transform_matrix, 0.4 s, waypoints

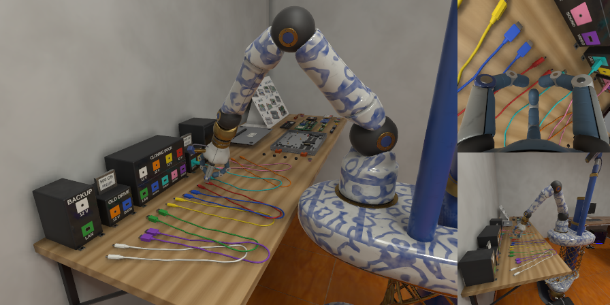R 556 11 56, 41 -11 -90, 20 -96 21, 18, tips 0 -17 132, 14 9 132, -15 9 132. Base. Camera 42 841 494, 43 -83 -34, -89 -45 -4
matrix: 0.889 0.204 0.411 0.556 0.272 -0.956 -0.114 0.011 0.369 0.213 -0.905 0.056; gripper: 0.018; thumb: 0.000 -0.017 0.132; index: 0.014 0.009 0.132; middle: -0.015 0.009 0.132
base: 0.000 0.000 0.000

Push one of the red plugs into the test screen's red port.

matrix: 0.888 0.206 0.411 0.554 0.273 -0.956 -0.111 0.015 0.370 0.211 -0.905 0.050; index: 0.015 0.009 0.132
base: 0.001 0.000 0.000
